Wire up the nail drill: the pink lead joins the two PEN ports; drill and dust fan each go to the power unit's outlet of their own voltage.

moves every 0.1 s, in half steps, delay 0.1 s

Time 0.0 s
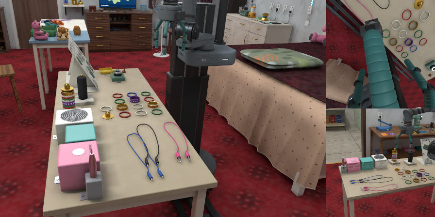C526 R512578565500600500404500472128e536493617

hold
B502500499
B508500496
B517500492
B526500487
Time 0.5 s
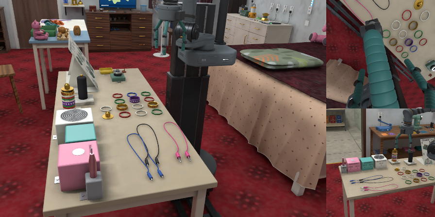C526 R511577564500600500404500472128e537493616

B534500483
B541501480
B548502476
B554503473
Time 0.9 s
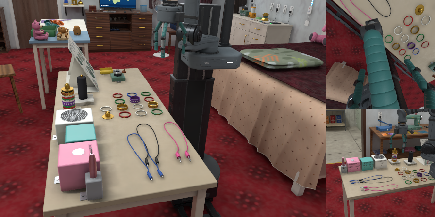C526 R511577551500600500403500478128e539493604

B559504471
B563506468
B565508467
B567509466
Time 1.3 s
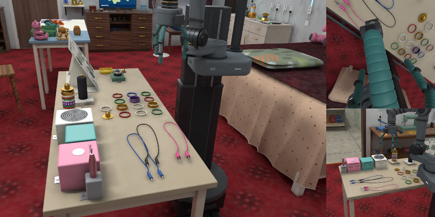C526 R510578531500600500401500487128e542493582

B567511465
B567513465
B565515466
B563516466
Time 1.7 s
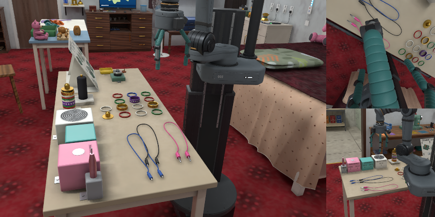C526 R510578509500600500400500497128e546493556

B560516468
B555517470
B550517472
B543515475
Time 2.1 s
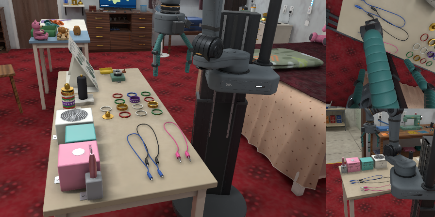C526 R510578491500600501400500507128e551493533

B537514479
B531513482
B524510485
B517507490
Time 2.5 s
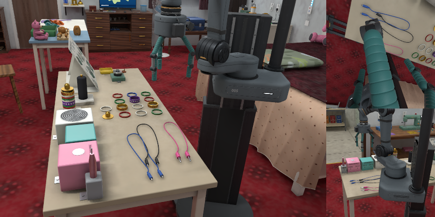C526 R511578480500600501401500513128e554493518

B510505494
hold
hold
hold
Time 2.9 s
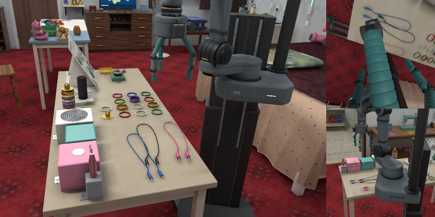C526 R511578477500600501401500515128e555493514

hold
hold
hold
hold
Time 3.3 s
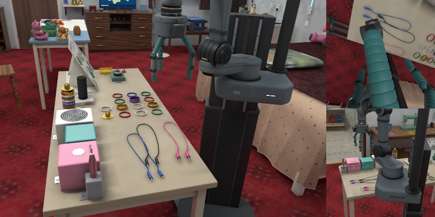C526 R511578477500600501401500515128e555493514

R486526499500498500460
R472556495500498500460
R458582494500496500460
R450596494500494500460
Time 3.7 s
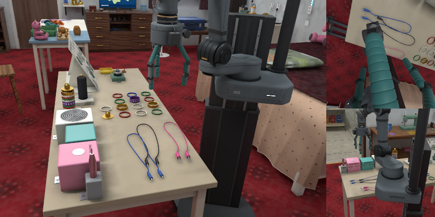C526 R507585477500600501401500513116e551493511

R448606495498494501460
R448610495498492501460
R452608494498492501460
R456612493498492501460
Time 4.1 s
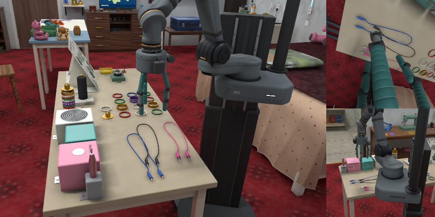C526 R496609475501600501400501507080e535496501

R466616496497492503460
R474618498499492504460
R482614500499494504466
R486606497497494503500
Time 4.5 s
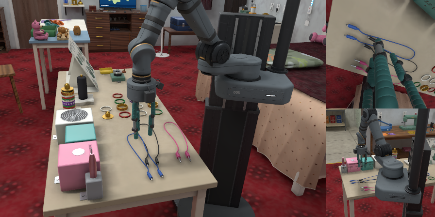C526 R489634475501600501400501501044e516508491

R490582500498496501500
R494556501500498502500
R498528500
hold
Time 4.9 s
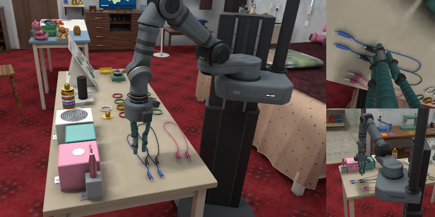C526 R487650474501600500400501499024e506520485

hold
hold
R524516502500496500500
R547530503500494500500
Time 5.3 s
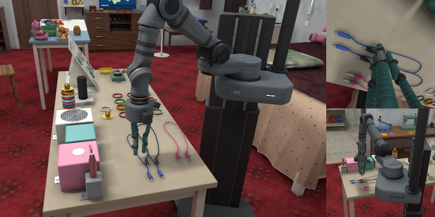C526 R488650474500600500400500499024e505521485

R536538503
R514540501500498500500
R502534500
R498522500
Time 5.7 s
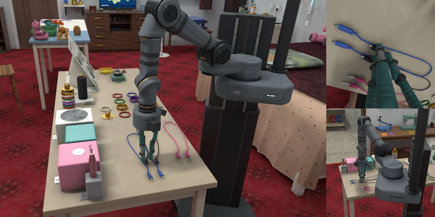C526 R494659475500600500400500496024e504526480

R500510500
R501506502500500500476
hold
hold
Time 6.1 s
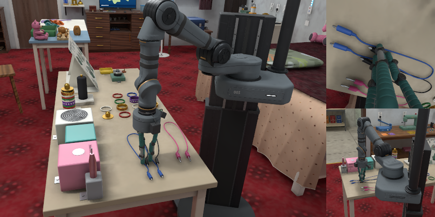C526 R494660474499600499400499496022e503528480

hold
hold
hold
hold
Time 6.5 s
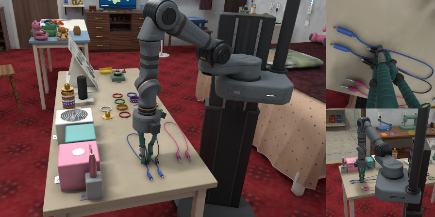C526 R494660474499600499400499495015e503528480

hold
R503476505500504498500
R500446510501512496500
R483432529500530498500
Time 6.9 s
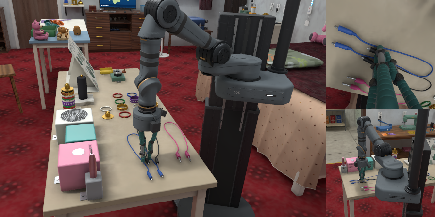C526 R494656475499600499400499498015e504526480

R467436552500550498500
R454464571500560498500
R445490579500564500500
R445502579500566500500
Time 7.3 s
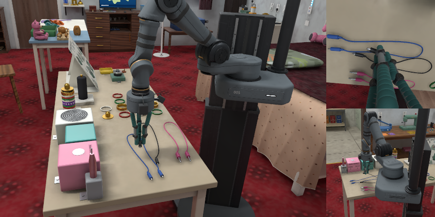C526 R486646486500600500406500534015e505517492

R449502574502566500500
R453502573502564500500
R453502573500564500500
R451504572500566500500
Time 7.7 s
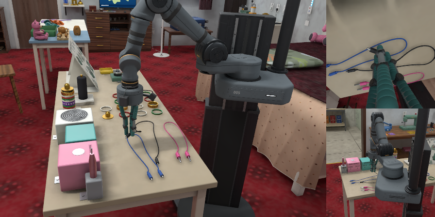C526 R476647503501600500434501575015e499519506

R451504574502566500500
R448504576501564502500
R444504577501562502500
R432510568500558500500
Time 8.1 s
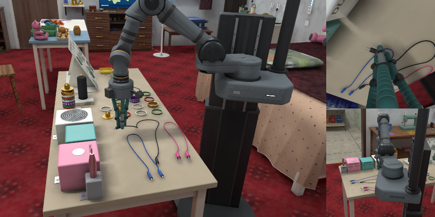C526 R465647519500600500477500597015e494522518

R422516551500550500500
R429520522501530502500
R447518497
R473510491
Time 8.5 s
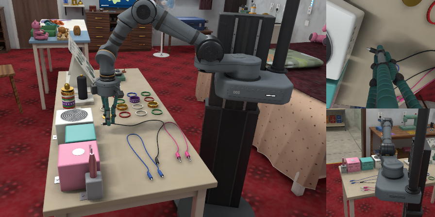C526 R450651528501600500508500600015e488531526

R491502494500500502500
R498498500
hold
hold
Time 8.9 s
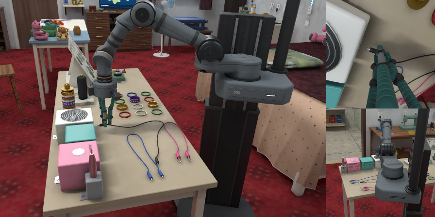C526 R447651527500600500508500600015e486534525

hold
R497500497
R493500496500502500500
R489502495
R489502495500502500500
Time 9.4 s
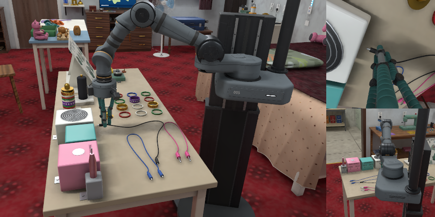C526 R447651527500600500509500600015e486534525

R490500498
R490500498
R488500497
R488500497
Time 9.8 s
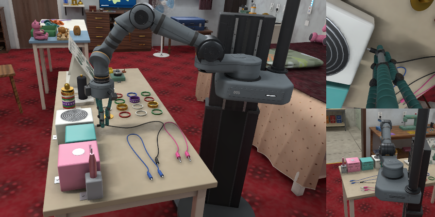C526 R444652526500600500510500600015e485536524

R488500497
R488500497
R484500496
R483500494
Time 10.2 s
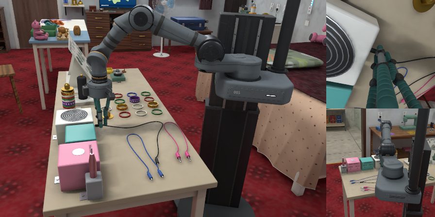C526 R443652525501600500510500600014e485537524

R479500493
R477502492
R473502491
R473502491
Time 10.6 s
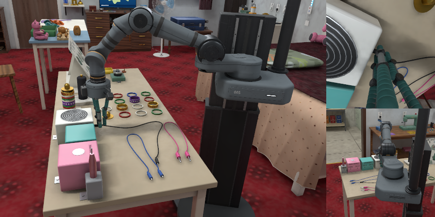C526 R441652525501600500510500599014e484539524

R473502491
R467502490
R464502489
R496504499500500500500
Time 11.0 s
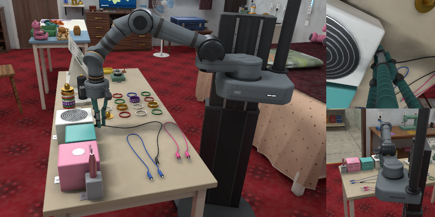C526 R441651525503600500511499599014e483541524

hold
hold
hold
hold
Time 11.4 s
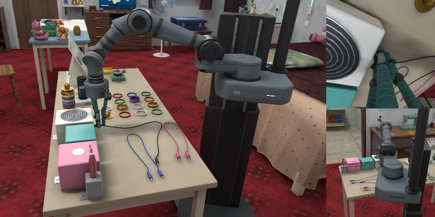C526 R441652525504600500511499599014e483540524

hold
R500504500
R504504501
hold
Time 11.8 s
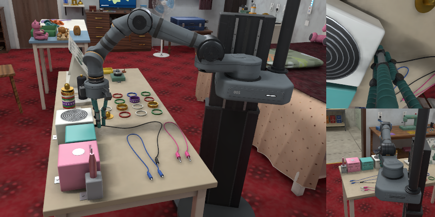C526 R441652525503600500511500599014e483540524

hold
R500500500500500500500
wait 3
R500500500500500500512
hold
hold
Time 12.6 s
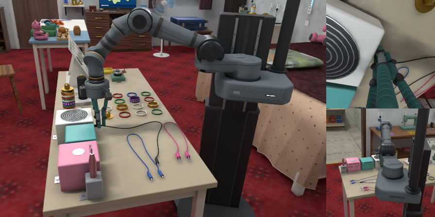C526 R441652525503600500511500599017e484540524

hold
R500498500500500500497
R510480502
R521454507500498498500
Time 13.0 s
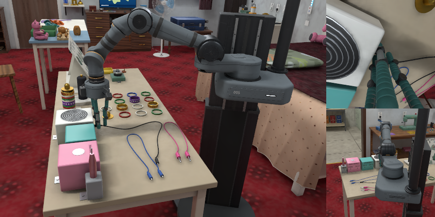C526 R441652525503600500511500599027e484539524

R548444506500484500500
R574448500499464504500
R586468476499448504500
R583492448500438500500
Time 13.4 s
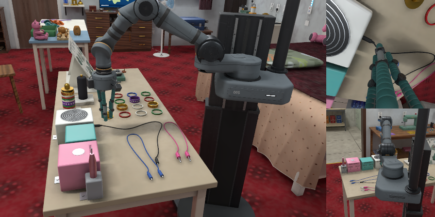C526 R451641526501600500498500600024e491525524

R573510431500434498500
R562516431501436496500
R560516432501436496500
R557514434500436498500
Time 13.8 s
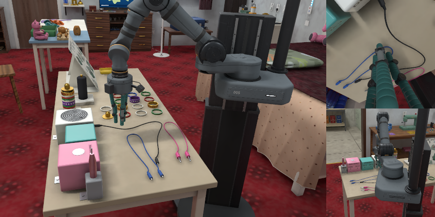C526 R467642513500600500452500588024e498518515

R557514434500436500500
R556514433498436500500
R558514432499436498500
R560514430500438498500
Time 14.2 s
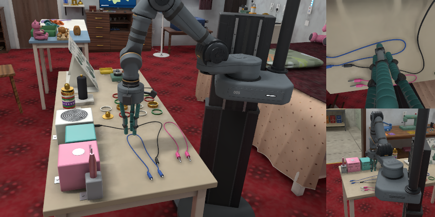C526 R479645498500600500416500554024e501517503

R563514429500442500500
R566516426498444500500
R555514437498456500500
R540510456500470498500
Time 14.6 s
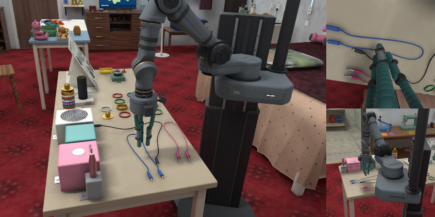C526 R493648482500600500401500512024e506517489

R523504475500484498500
hold
hold
hold
